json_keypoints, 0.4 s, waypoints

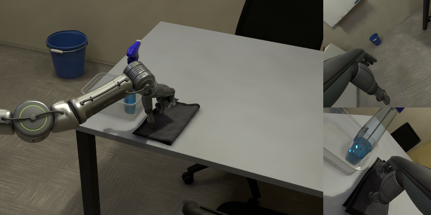R 659 -867 780, 1 -15 -99, 100 -5 2, 41, tips 18 15 148, 18 96 149, 8 52 89, -12 48 78, -26 46 71. L 729 265 758, 0 0 -100, -100 0 0, 114, tips 18 13 147, 25 -124 148, 5 -124 149, -15 -125 145, -33 -123 122. Camera -574 -1288 1694, 79 26 -56, 33 -94 2
{"right": {"points": [657.2, -849.6, 898.9, 628.5, -865.6, 779.5, 689.3, -868.6, 780.8], "thumb": [18.2, 15.3, 147.6], "index": [18.1, 95.9, 149.2], "middle": [7.6, 51.9, 88.6], "ring": [-11.6, 47.9, 78.5], "little": [-25.6, 46.1, 70.8]}, "left": {"points": [729.0, 265.0, 878.4, 661.6, 265.3, 758.5, 795.8, 265.2, 758.2], "thumb": [17.9, 12.6, 147.0], "index": [25.1, -124.1, 148.4], "middle": [4.8, -124.5, 149.1], "ring": [-14.9, -125.3, 144.6], "little": [-33.4, -123.0, 122.4]}}

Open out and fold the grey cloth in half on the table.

{"right": {"points": [655.7, -828.3, 914.0, 627.4, -831.7, 793.5, 688.0, -834.9, 794.7], "thumb": [18.1, 15.4, 147.7], "index": [18.3, 96.0, 149.2], "middle": [7.6, 52.0, 88.6], "ring": [-11.6, 48.0, 78.6], "little": [-25.1, 46.4, 70.5]}, "left": {"points": [728.9, 264.8, 878.5, 661.5, 265.2, 758.7, 795.7, 265.1, 758.3]}}
